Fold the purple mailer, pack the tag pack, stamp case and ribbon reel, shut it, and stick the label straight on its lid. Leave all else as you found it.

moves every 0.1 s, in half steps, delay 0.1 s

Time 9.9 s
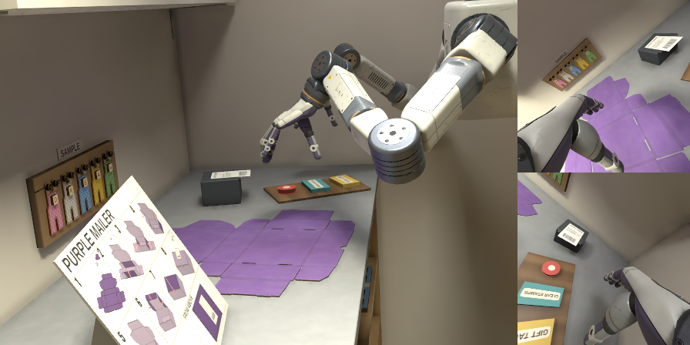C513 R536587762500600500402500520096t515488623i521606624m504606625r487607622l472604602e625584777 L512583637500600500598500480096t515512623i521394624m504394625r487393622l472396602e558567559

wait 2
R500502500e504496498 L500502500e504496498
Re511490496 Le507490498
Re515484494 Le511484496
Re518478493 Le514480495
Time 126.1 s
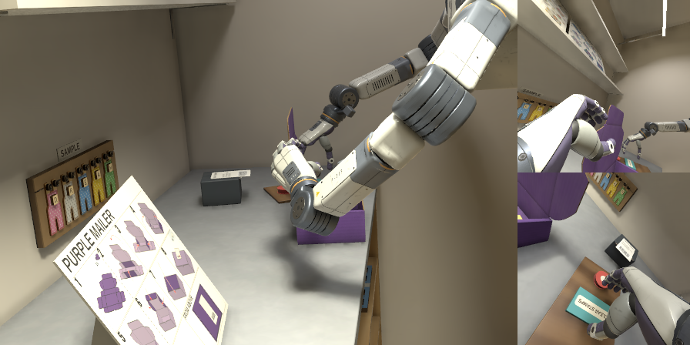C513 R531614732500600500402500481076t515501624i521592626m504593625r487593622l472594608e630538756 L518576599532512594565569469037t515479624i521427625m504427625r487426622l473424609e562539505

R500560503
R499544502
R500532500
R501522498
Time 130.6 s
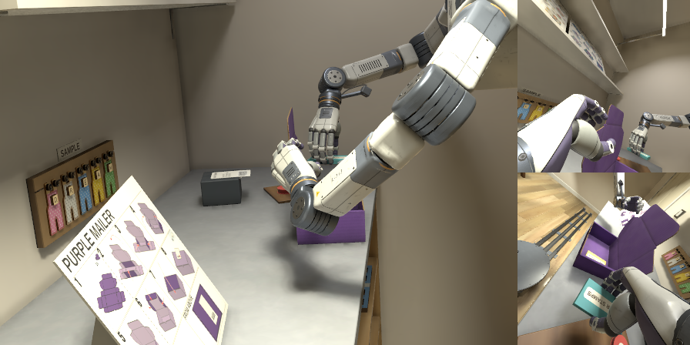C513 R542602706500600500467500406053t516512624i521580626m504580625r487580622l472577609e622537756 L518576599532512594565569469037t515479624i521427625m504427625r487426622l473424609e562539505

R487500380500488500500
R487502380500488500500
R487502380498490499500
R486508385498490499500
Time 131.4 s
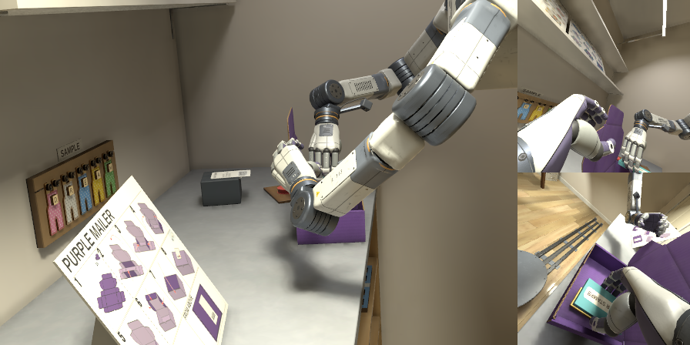C513 R538607662500600500482500402053t516512624i521580626m504580625r487580622l472577609e601555739 L518576599532512594565569469037t515479624i521427625m504427625r487426622l473424609e562539505

R492570497
R494552501
R496536502
R497526500
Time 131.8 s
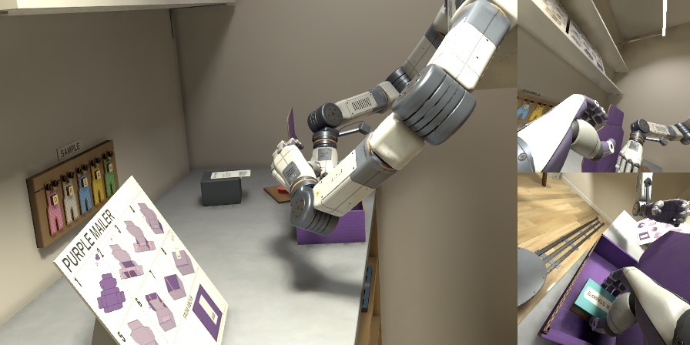C513 R536621659500600500483500402053t516512624i521580626m504580625r487580622l472577609e600561733 L518576599532512594565569469037t515479624i521427625m504427625r487426622l473424609e562539505

hold
hold
hold
hold
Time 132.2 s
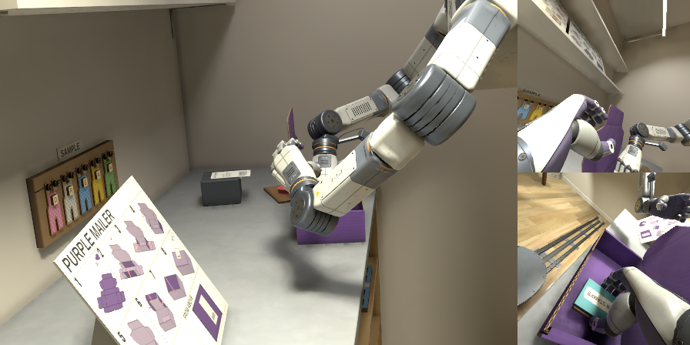C513 R535624659500600500483500402053t516512624i521580626m504580625r487580622l472577609e600562732 L518576599532512594565569469037t515479624i521427625m504427625r487426622l473424609e562539505

R500500500t499514498i499492499m501495499
Rt500505500i500497500m500498500r500499500
Rt500499500i500501500m500501500r500501500l500501500
Rt500497500i500503500m500503500r500504500l500504500
Rt500496500i500505500m500505500r500506500l500506500
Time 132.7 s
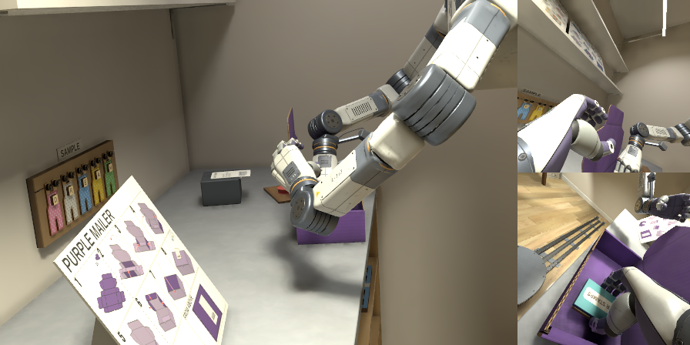C513 R535624659500600500482500402056t515510624i521581626m504581625r487581622l472577609e600562732 L518576599532512594565569469037t515479624i521427625m504427625r487426622l473424609e562539505

Rt500494500i500507500m500507500r500507500l501510500
Rt500496500i500505500m500505500
hold
Rt500498500i500503500m500503500r500503500l500503500
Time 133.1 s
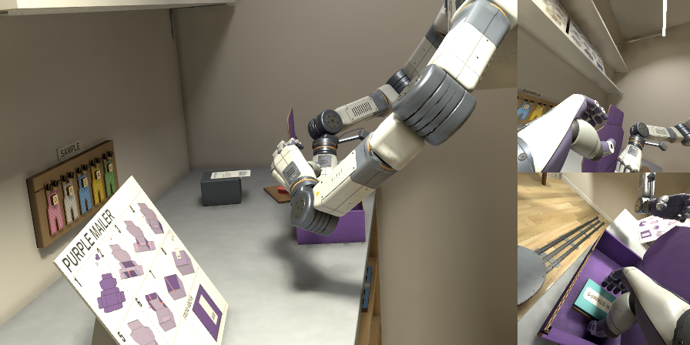C513 R535624659500600500482500402068t515505624i521588626m504588625r487588622l473588609e600562732 L518576599532512594565569469037t515479624i521427625m504427625r487426622l473424609e562539505

hold
Rl499503499
hold
R500494500500502500500t500498500i500502500m500502500r500502500l499505498
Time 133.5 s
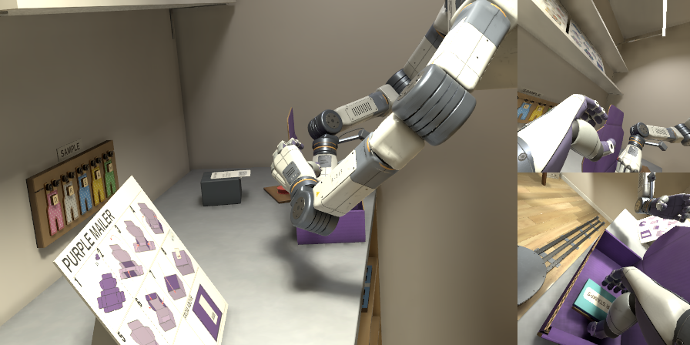C513 R535624659500600500482500402072t515503624i521591626m504590625r487591622l473590609e600562732 L518576599532512594565569469037t515479624i521427625m504427625r487426622l473424609e562539505

R502454501500510500500
R506412505500520500500
R509394524500526500500
R513408552500530500500
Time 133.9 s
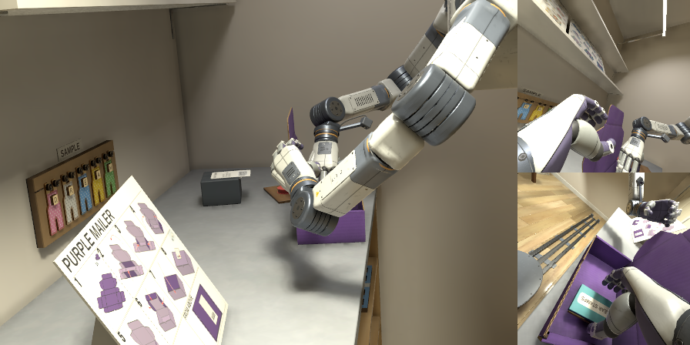C513 R536613660500600500474500403076t515502624i521592626m504592625r487593622l473591609e601559735 L518576599532512594565569469037t515479624i521427625m504427625r487426622l473424609e562539505

R515440584500530500500
R517468608500528500500
R517486618500526500500
R514490621500526500500
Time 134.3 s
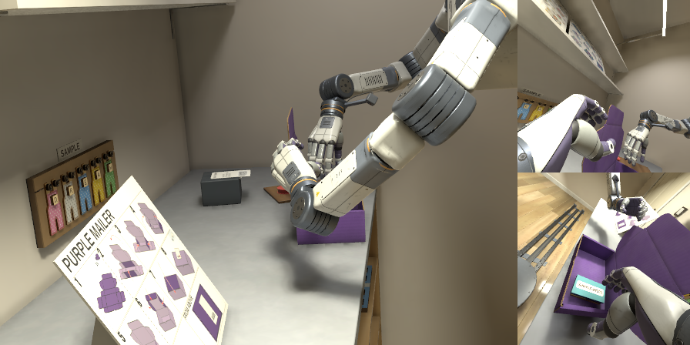C513 R539602677499600500455500410076t515501624i521592626m504592625r487593622l473591608e611550747 L518576599532512594565569469037t515479624i521427625m504427625r487426622l473424609e562539505

R504492618500526500500
R486492615501528498500
R458492603501528498500
R432492594500528500500
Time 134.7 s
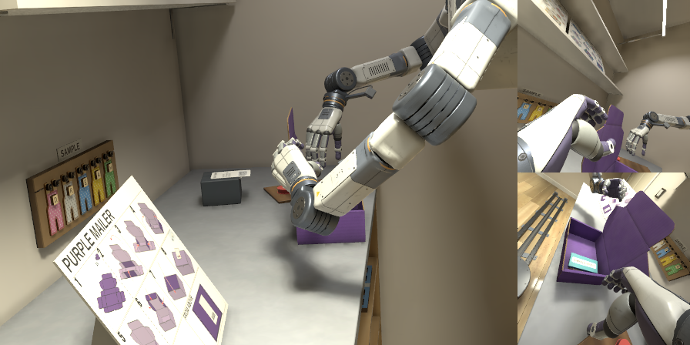C513 R538600700500600500439500420076t515501624i521592626m504592625r487593622l473591608e623539755 L518576599532512594565569469037t515479624i521427625m504427625r487426622l473424609e562539505

R415494584500526500500
R409494582500526500500
R410500577500526500500
R415508574500526500500
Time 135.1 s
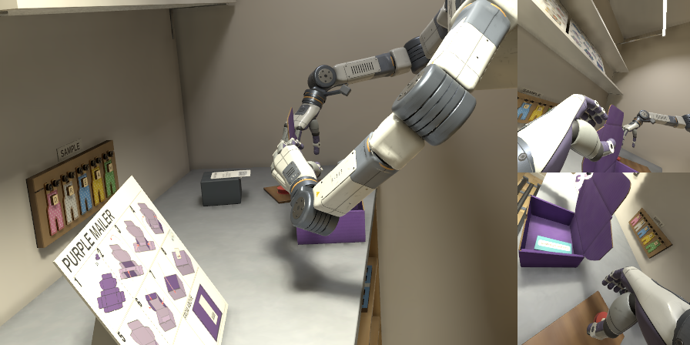C513 R522599717500600500426500433076t515501624i521592626m504592625r487593622l473591608e618540754 L518576599532512594565569469037t515479624i521427625m504427625r487426622l473424609e562539505

R434534555502526501500e457518480
R459558534503524500500
R482566514503520500500
R495554504502514501500
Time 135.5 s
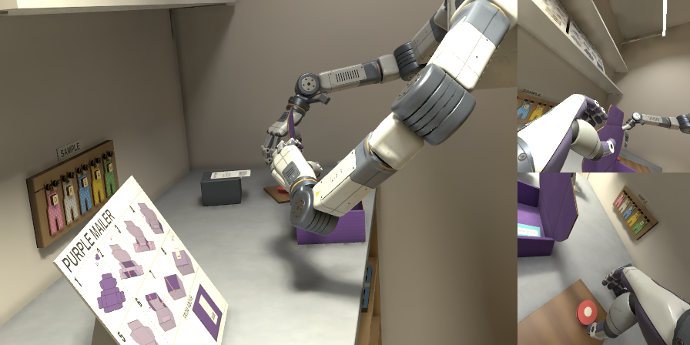C513 R510606727501600500416500446076t515501624i521592626m504592625r487593622l473591608e609544750 L518576599532512594565569469037t515479624i521427625m504427625r487426622l473424609e562538505

R500538500502508501500
R503526500502506501500
R500514500
hold
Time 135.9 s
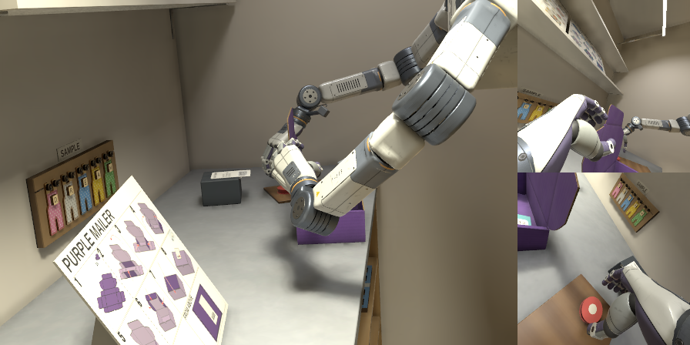C513 R510614727500600500413500452076t515501624i521592626m504592625r487593622l473591608e609547748 L518576599532512594565569469037t515479624i521427625m504427625r487426622l473424609e562539505

hold
hold
R500526500
R499552502
R500558500
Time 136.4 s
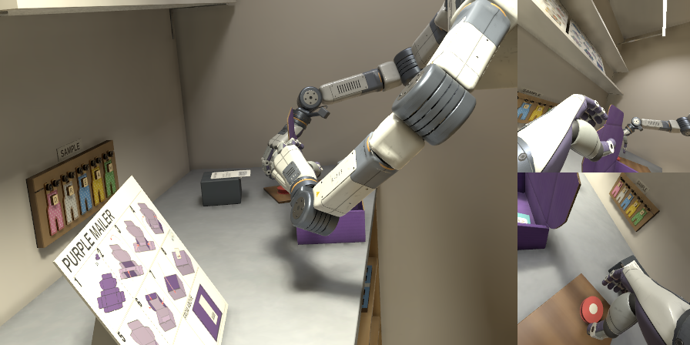C513 R510614727500600501412500452076t515501624i521592626m504592625r487593622l473591608e609548747 L518576599532512594565569469037t515479624i521427625m504427625r487426622l473424609e562539505

R500544500
R500530500
R500522500
R500512500
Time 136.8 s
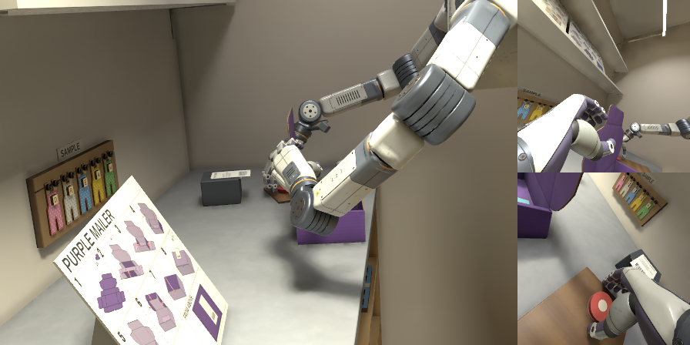C513 R510625727500600500412500452076t515501624i521592626m504592625r487593622l473591608e608552744 L518576599532512594565569469037t515479624i521427625m504427625r487426622l473424609e562539505

hold
hold
Rt500505500i500496500m500495500r500496500l500495501
Rl500495501
Rt500505500m500495500r500496500l499497500
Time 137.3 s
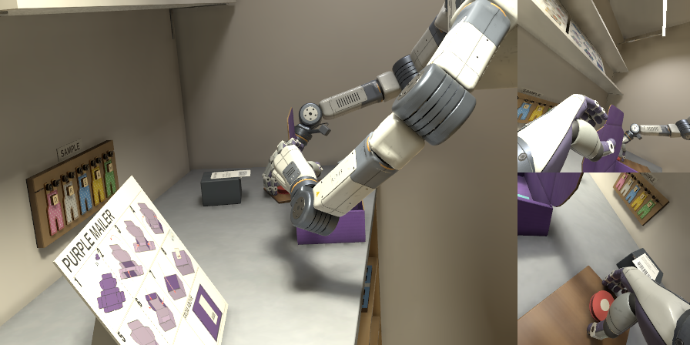C513 R510626727500600500412500452074t515502624i521591626m504591625r487592622l473589609e607553743 L518576599532512594565569469037t515479624i521427625m504427625r487426622l473424609e562539505

Rt500505500i500496500m500495500r500496500l499501499
Rm500495500r500496500l499503498
Rt500504500i500496500m500495500r500495500l499503498
Rt500504500i500496500m500495500r500495500l499508498
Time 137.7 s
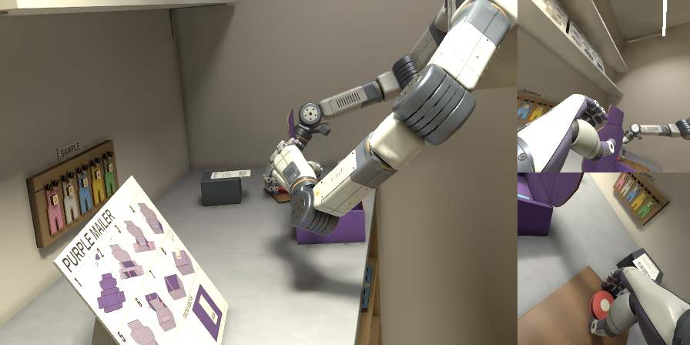C513 R510626727500600501412500452062t515509624i521586626m504585625r487586622l474582611e607553743 L518576599532512594565569469037t515479624i521427625m504427625r487426622l473424609e562539505

Rt500504500i500496500m500495500r500495500
Rt500504500i500496500m500495500r500495500
Rt500504500i500495500m500495500r500495500
Rt500499500i500495500m500501500r500495500
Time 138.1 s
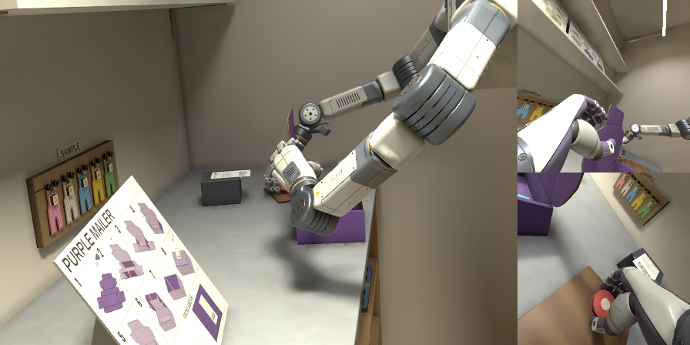C513 R510626727500600501412500452053t515513624i521582626m504580625r487580622l473590609e607553743 L518576599532512594565569469037t515479624i521427625m504427625r487426622l473424609e562539505

Ri500495500m500501500r500494500
Ri500495500r500494500
Ri500494500r500494500
Ri500494500r500500499
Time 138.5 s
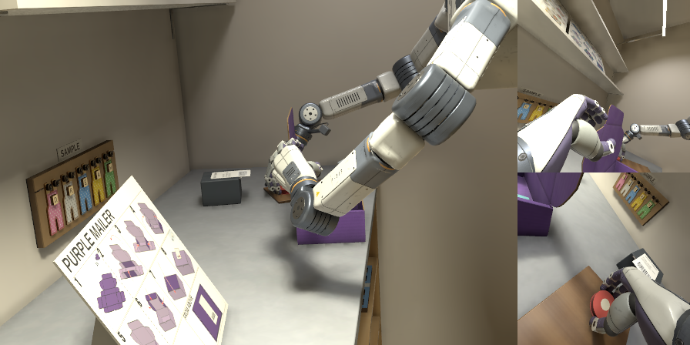C513 R510626727500600500412500452052t516511624i521577626m504581625r487573622l473590609e607553743 L518576599532512594565569469037t515479624i521427625m504427625r487426622l473424609e562539505

Ri500493500
Rt499502500i500498499r500499500
Rt500509500i500495499m500498500r500499500
Rt501516498i500492498m500496499
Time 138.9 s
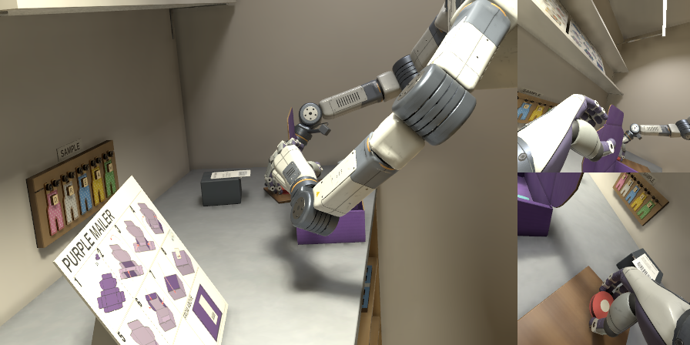C513 R510626727500600500412500452052t515510625i521574626m504581625r487572621l472590609e607553743 L518576599532512594565569469037t515479624i521427625m504427625r487426622l473424609e562539505

Rt501519497i500490498m500495499r500497499
Rt501517498i500489498
Rt501517498i499487498m500495500
Rt500517498
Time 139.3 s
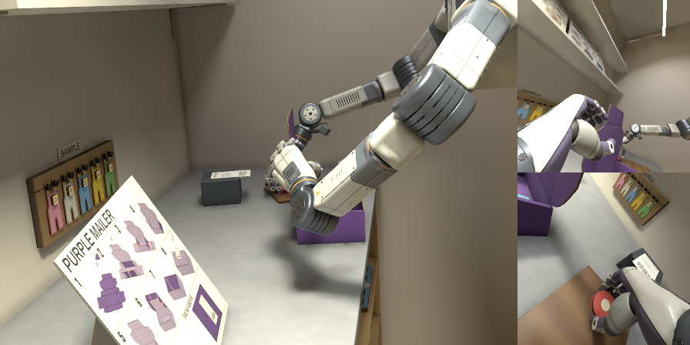C513 R510626727500600500412500452048t516514624i521574626m504578625r487572621l472590609e607553743 L518576599532512594565569469037t515479624i521427625m504427625r487426622l473424609e562539505

hold
hold
hold
R503460500500502500500
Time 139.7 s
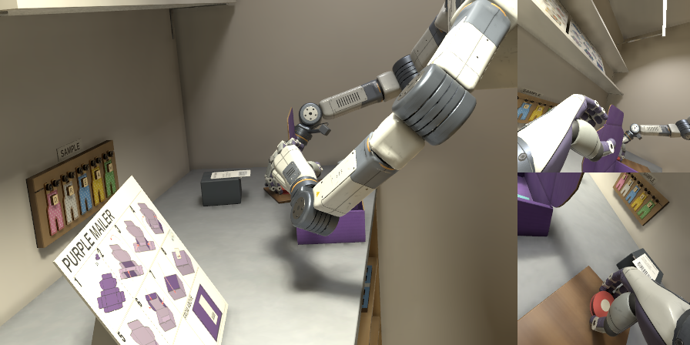C513 R510626727500600500412500452047t516513624i521573626m504577625r487572621l472590609e607553743 L518576599532512594565569469037t515479624i521427625m504427625r487426622l473424609e562539505

R508418496
R526396485500504500500
R550414467498504499500
R573440452498504499500
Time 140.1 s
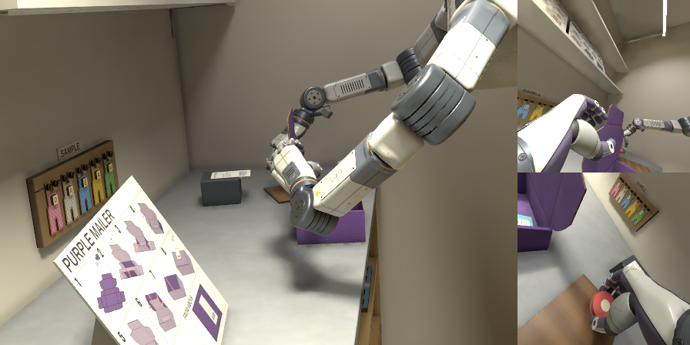C513 R513612725500600500412500453047t516513624i521573626m504577625r487572621l472590609e611547748 L518576599532512594565569469037t515479624i521427625m504427625r487426622l473424609e562539505

R585462444500504500500
R591476438500504500500
R588478436498504499500
R578480426498504499500
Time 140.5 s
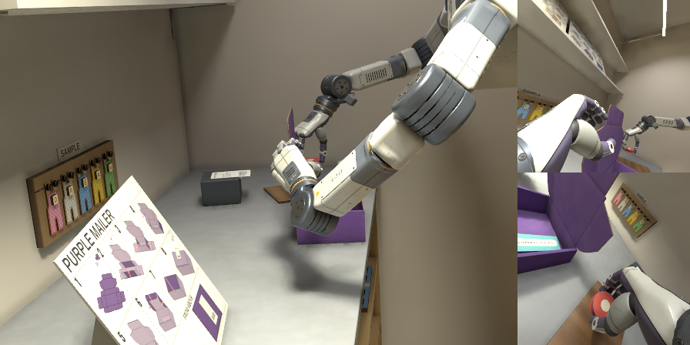C513 R530604714499600501410500456047t516513624i521573626m504577625r487572621l472590609e624540755 L518576599532512594565569469037t515479624i521427625m504427625r487426622l473424609e562539505

R562486411
R534492398e494534485
R508496389498502499500e470562470
R492500387
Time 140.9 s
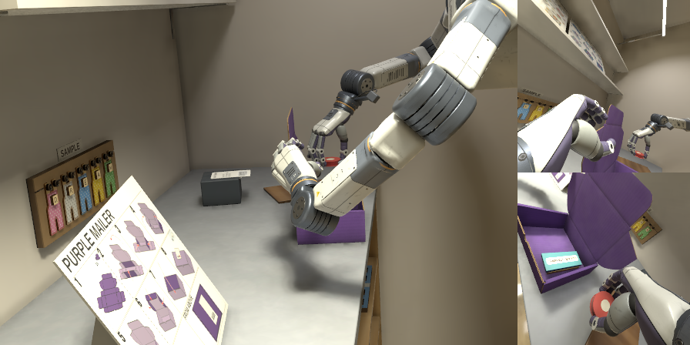C513 R541601696500600500409500457047t516513624i521573626m504577625r487572621l472590609e630539755 L518576599532512594565569469037t515479624i521427625m504427625r487426622l473424609e562539505

R487502388
R488504386
R488506389
R486524399
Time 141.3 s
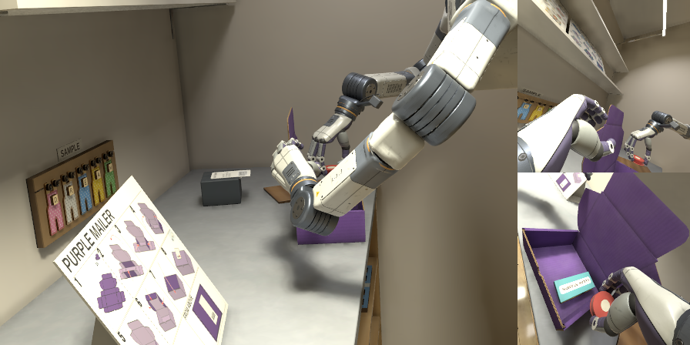C513 R539602673500600500409500458047t516513624i521573626m504577625r487572621l472590609e620556744 L518576599532512594565569469037t515479624i521427625m504427625r487426622l473424609e562539505

R484546411
R488564443
R490570473
R491562496
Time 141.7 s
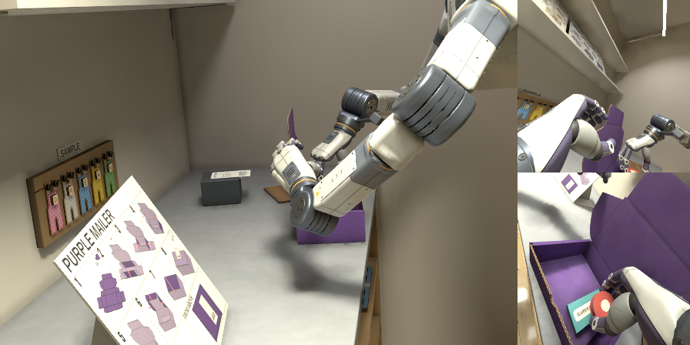C513 R536611658500600500409501458047t516513624i521573626m504577625r487572621l472590609e613568731 L518576599532512594565569469037t515479624i521427625m504427625r487426622l473424609e562539505

R494548501
R496532502
R497524500
R498518499
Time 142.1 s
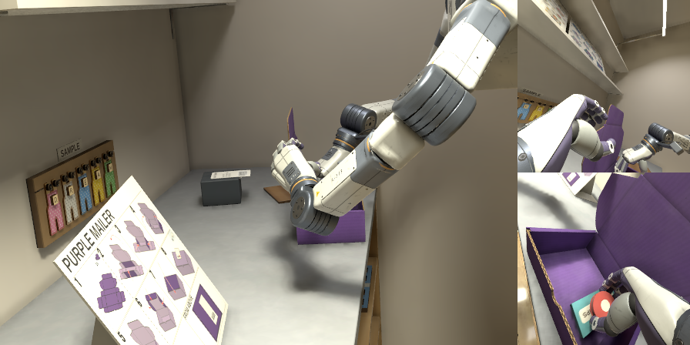C513 R535620658500600500409500458047t516513624i521573626m504577625r487572621l472590609e614570728 L518576599532512594565569469037t515479624i521427625m504427625r487426622l473424609e562539505

R500516500
R502518501500502500500
R502522501t500519497i500489498m501497499r501498500
hold
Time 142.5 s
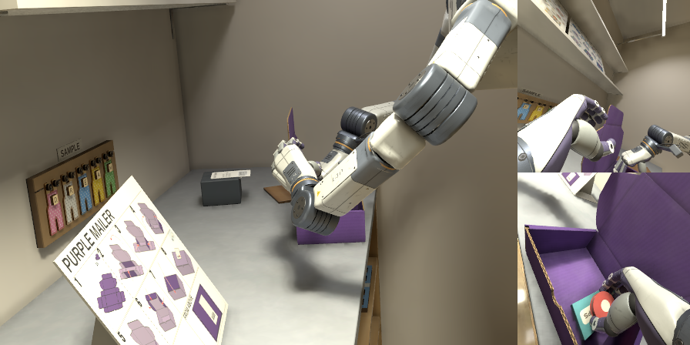C513 R534621658499600499409499458047t515513624i521572626m504577625r487572621l472590609e615571727 L519576599532512594565569469037t515479624i521427625m504427625r487426622l473424609e562539505

hold
hold
L482496514498494486500
L468490529498488473500
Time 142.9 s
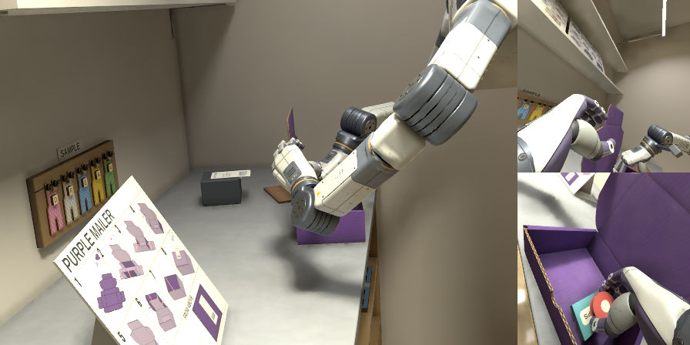C513 R534621658499600499409499459047t515512624i521572625m504576625r488571621l472590609e615571727 L519576599532512594565569469037t515479624i521427625m504427625r487426622l473424609e562539505

L463488542494486468500
L468492553494488471500
L475494576497492480500
L483498592499496494500
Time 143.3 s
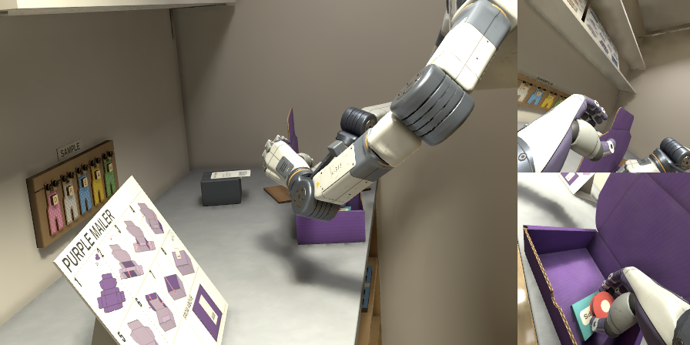C513 R534621658499600499409499459047t515512624i521572625m504576625r488571621l472590609e615571727 L512574608526509596580553473037t515479624i521427625m504427625r487426622l473424609e561539506

L488500579502498511500
L488504549502500524500
R503522502 L491504526502500534500
L491504518504500538500
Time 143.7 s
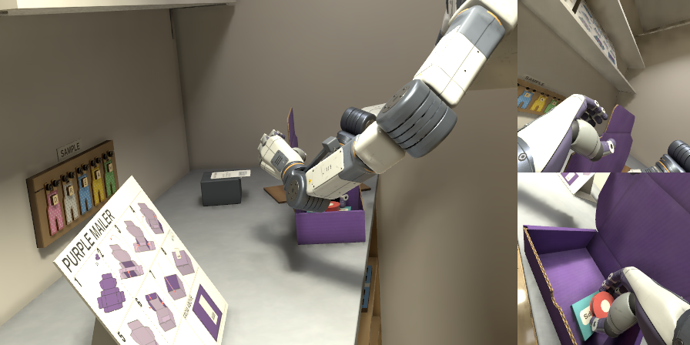C513 R534621658499600499409499459047t515512624i521572625m504576625r488571621l472590609e615571727 L510574622525510596575561474037t515479624i521427625m504427625r487426622l473424609e557545513

L492504517504498538500
L491504516504500538500
L496500509506500539500
L500498503504500541500
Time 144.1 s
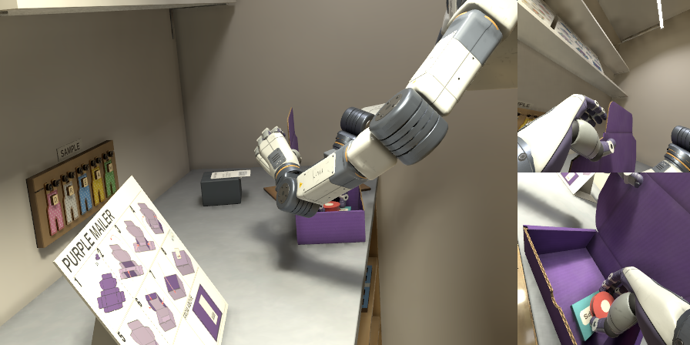C513 R534621658499600499409499459047t515512624i521572625m504576625r488571621l472590609e615571727 L509574625521514597556579476037t515479624i521427625m504427625r487426622l473424609e555549519

L506498499504498541500
L506496499503498540500
L506498499503496540500
L507496500504496541500t499500500i501500500
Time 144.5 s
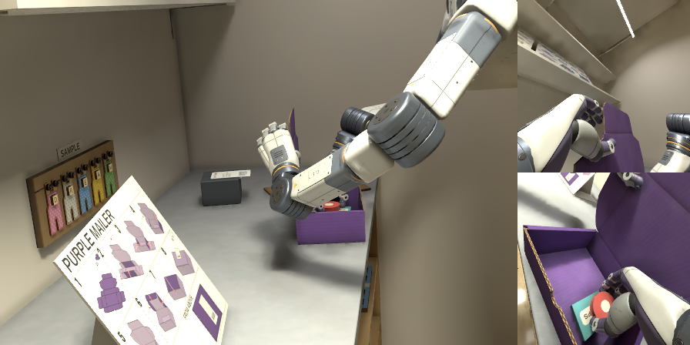C513 R534621658499600499409499459047t515512624i521572625m504576625r488571621l472590609e615571727 L510574625515517597532592479038t517480624i520426625m504427625r487426622l473424609e554551521

L508496499504496541500
L508496499504498541500t496499500i501500500e495496504
L508498499503498542500t494498500
L507500500505498544500t494496500i501501500
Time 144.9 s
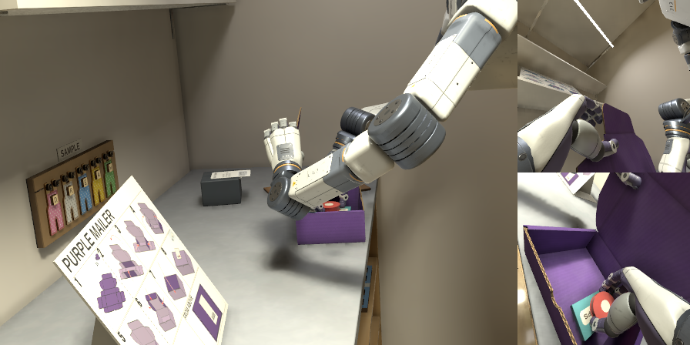C513 R534621658499600499409499459047t515512624i521572625m504576625r488571621l472590609e615571727 L513573625508518598506598482040t521482625i520427625m504427625r487426622l473424609e554551521

L508502499506496542500t494491499i501503500m500502500
L508502499506496542500t494487497i501506499m500503499
L507504500505496544500t493488498i501505499
L504504501506496545500t492493499i501504499m500501500
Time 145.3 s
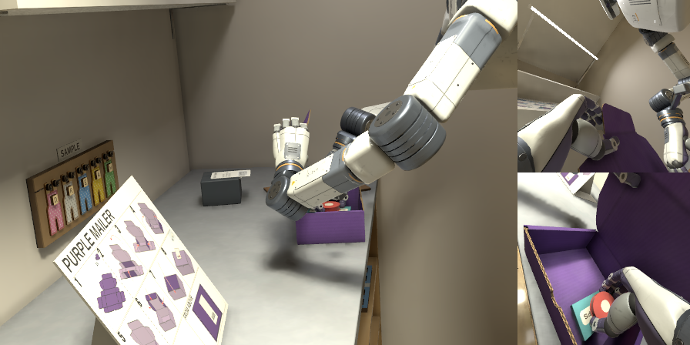C513 R534621658499600499409499459047t515512624i521572625m504576625r488571621l472590609e615571727 L515573624500516599480597485033t524477624i520428625m504429624r487426622l473424609e555552522

L503506500508494543500t492498500i501502500m500499501
L504510501509494544500t492501500i502501500
L504512501509492544500t491502500m500499500
L504518501509492542500t491503501i502500500m500499500
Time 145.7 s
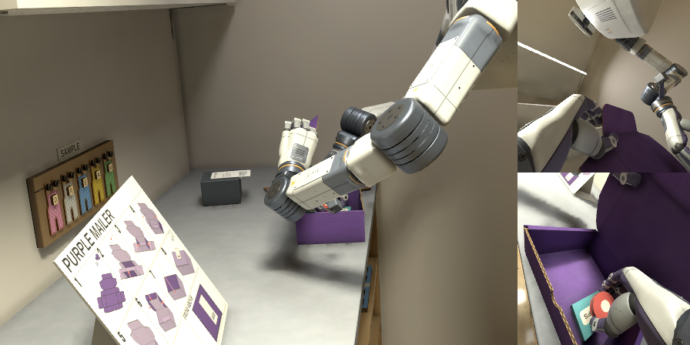C513 R534621658499600499409499459047t515512624i521572625m504576625r488571622l472590609e615571727 L516574624491509599454588488030t524473623i519428625m504428625r487426622l473424609e555553523

L504528501510492540500t491505501
L502542501510494537500t492504501i501502500m500502500r500506500l500508500
L499554502506496519500t494506501m500502500r500509500l500509500
L493560502501498496500
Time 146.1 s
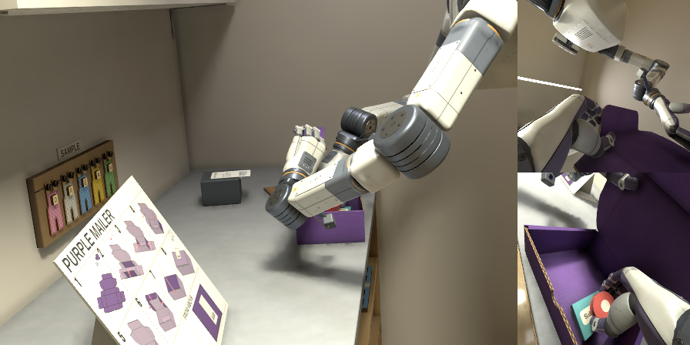C513 R534621658499600499409499459047t515512624i521572626m504577625r488571622l472590609e615571727 L518578624484499599434575490027t519470623i520427626m504429625r487430622l473428609e557557525

L488554503496500475500
L488546503493502462500
L489538502491502458500t498504500r500502499e501508508
L492534501493500460500t499504500i501500500m500499500r501497499l500492500e503506502
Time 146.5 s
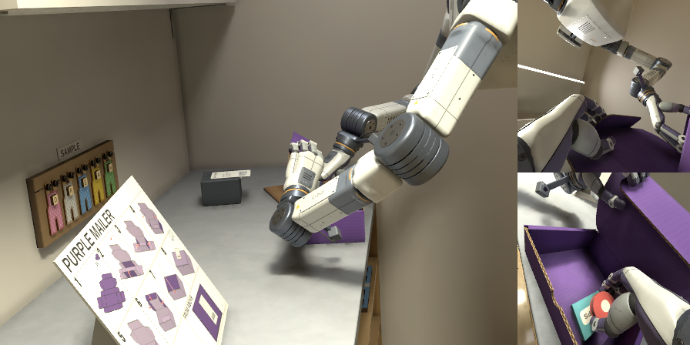C513 R534621658499600499409499459047t515512624i521572626m504577625r488571622l472590609e615571727 L517586624484503599448585489033t516476624i521428626m504427626r486428623l473433609e558561529

L492522501496500472500r501497499
L494514501497500488500i500498500r502500498
L497502500500500507500m500502499r501504498
L500494500500500520500m500503499r501505498
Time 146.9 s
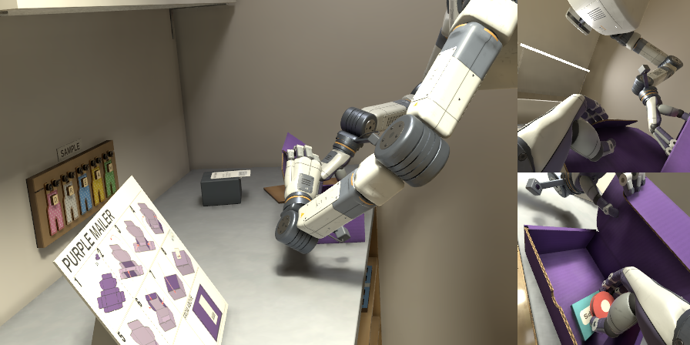C513 R534621658499600499409499459047t515512624i521572626m504577625r488571622l472590609e615571727 L516589624485506599460591488039t515479624i521427626m504424626r488421622l473425609e558561530

L500486500501500528500m500504499r501506499
L500484500502500531500
L500482500503500530500r500501501
L500478500504500528500i500502499r499499501
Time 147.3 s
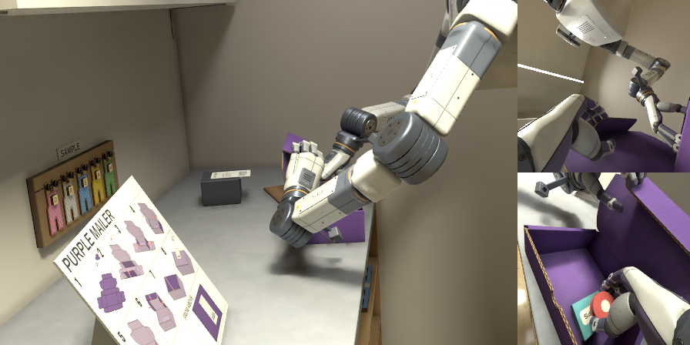C513 R534621658499600499409499459047t515512624i521572626m504577625r488571622l472590609e615571727 L517586624484502599443581489038t515479624i521425626m504427625r489428621l473425609e557560529

L500470500503500522500i500503499m500499500
L500462500500500513500t500506500i500497499m500493500r499494500l500494500
L500466500495502496500i500496500r500494500
L497474500494506481500
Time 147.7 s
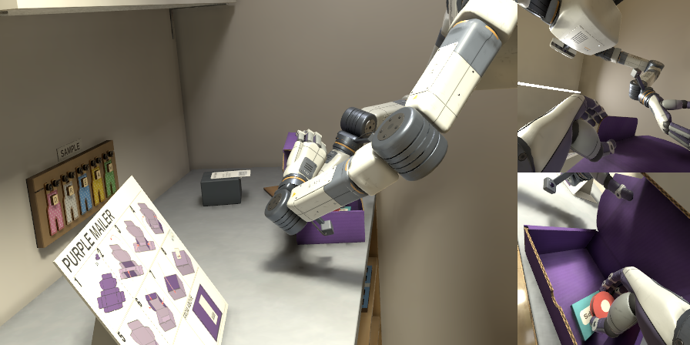C513 R534621658499600499409499459047t515512624i521572626m504577625r488571622l472590609e615571727 L518579624483499599433573490044t515482624i521423625m504423625r487423621l473421609e556558526

L497482500492508471500i500499500
L498482496490508470500t500495500m500505500r500505500l500505500
L499480472481504476500m500505500r500505500
L498480443472502481500m500504500
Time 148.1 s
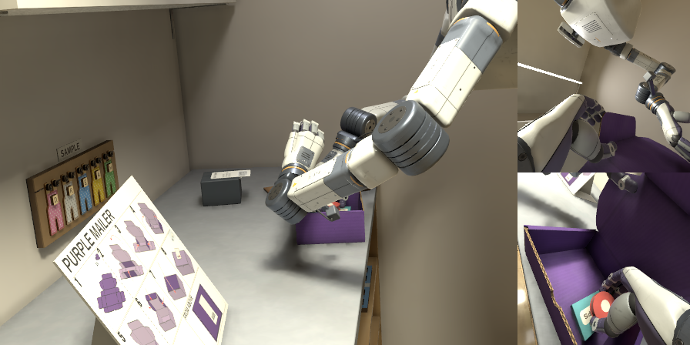C513 R534621658499600499409499459047t515512624i521572626m504577625r488571622l472590609e615571727 L518575623489508599446583488045t515482624i521421625m504424625r488424621l473422609e556554523

L492480427466502485500t500496499i500503500m501500500
L486484429465502484500t500499500i500504500m500501500
L469486442464502485500i500504500
L454492458464502485500t500498500i500501500
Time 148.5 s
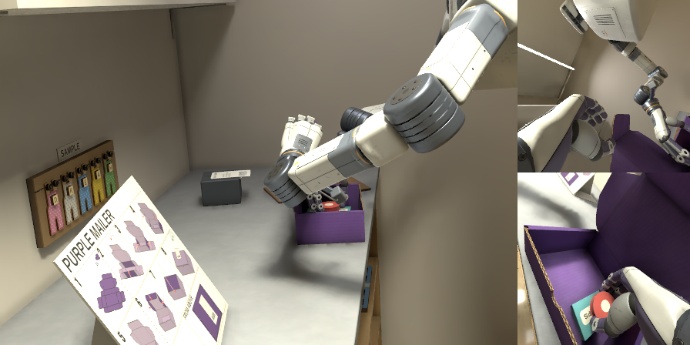C513 R534621658499600499409499459047t515512624i521572626m504577625r488571622l472590609e615571727 L517572610492531595456584468039t515479624i521424625m504426625r488426621l473424609e559542510

L436498479464502485500t501488498i500505500m500503500
L428510496465500484500t500498500i500501500m500501500e457466520
L435526506465500484500t500505501i500501501m500499501e453476530
L451544508464502485500
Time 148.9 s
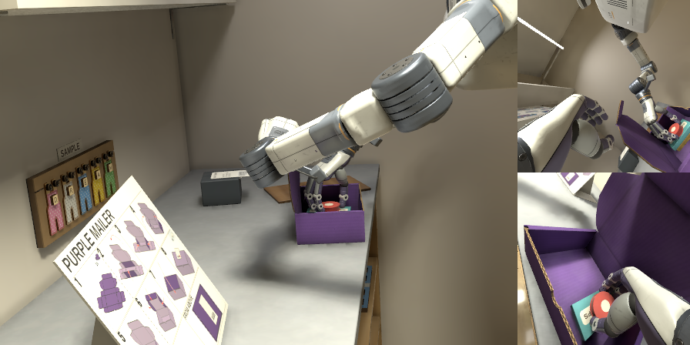C513 R534621658499600499409499459047t515512624i521572626m504577625r488571622l472590609e615571727 L505573605497554584464578449031t515474624i521427625m504428625r488426621l473424609e554534509

L473562510464502485500m500499500
L484572511464502485500
L492580511464500485500
L492580511464500485500
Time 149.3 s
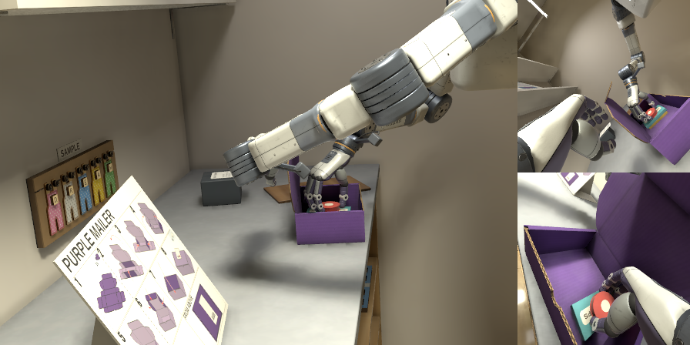C513 R534621658499600499409499459047t515512624i521572626m504577625r488571622l472590609e615571727 L501586606505573569470567432038t515480625i521427626m504427625r488426621l473424609e547532515

L490580510464500485500
L491574508465502486500
L494550505476502492500
L496522502
